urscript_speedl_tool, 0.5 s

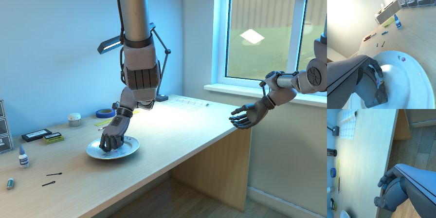R 298 332 978, -98 17 -13, 7 84 55, 27, tips 15 26 124, 22 68 126, 5 68 125, -13 68 122, -33 69 110. L -202 413 831, 0 100 0, 53 0 85, 8, tips 15 -30 108, 22 -63 109, 5 -43 74, -11 -40 66, -27 -37 59. Base. Camera 430, -1 29 96, 100 2 0

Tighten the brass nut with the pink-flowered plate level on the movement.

speedl(in_tool([0.000, 0.000, 0.000, 0.00, 0.00, 0.00]), a=5) # right
rq_move(183) # right
set_thumb([0.000, 0.000, 0.000]) # right
set_index([0.000, 0.000, 0.000]) # right
set_middle([0.000, 0.000, 0.000]) # right
set_ring([0.000, 0.000, 0.000]) # right
set_little([0.000, 0.000, 0.000]) # right
speedl(in_tool([0.000, 0.000, 0.000, 0.00, 0.00, 0.00]), a=5) # left
rq_move(255) # left
set_thumb([0.000, -0.012, 0.001]) # left
set_index([-0.002, 0.016, 0.000]) # left
set_middle([0.000, 0.000, 0.000]) # left
set_ring([0.000, 0.000, 0.000]) # left
set_little([0.000, 0.000, 0.000]) # left
set_base([0.000, 0.000, 0.000])
